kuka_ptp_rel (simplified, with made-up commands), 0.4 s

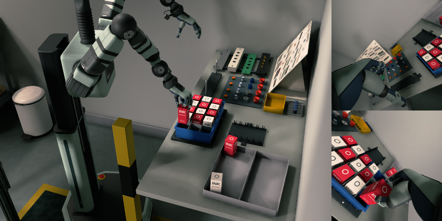R joints 145 2 39 125 47 6 33, 465 -101 166, 0 -1 -100, 97 -26 0, 22, tips 12 16 104, 13 62 105, 6 38 53, -9 36 47. L joints 170 36 34 117 51 -18 -19, 468 230 344, 0 0 -100, -100 0 0, 81, tips 13 10 103, 18 -89 104, 3 -89 105, -11 -90 102. Torso joints 762. Base. Camera 543 -1395 1076, -10 81 -58, 99 10 -3

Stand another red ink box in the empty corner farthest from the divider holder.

R: PTP_REL {A1 -1.51, A2 -0.84, A3 -0.22, A4 -0.08, A5 0.12, A6 1.43, A7 0.89}
R: GRIP(7.4)
R: SET_thumb({thumb_x -0.2, thumb_y -0.4, thumb_z 1.0})
L: PTP_REL {A1 0.25, A2 0.30, A3 -0.13, A4 0.18, A5 0.07, A6 0.02, A7 -0.14}
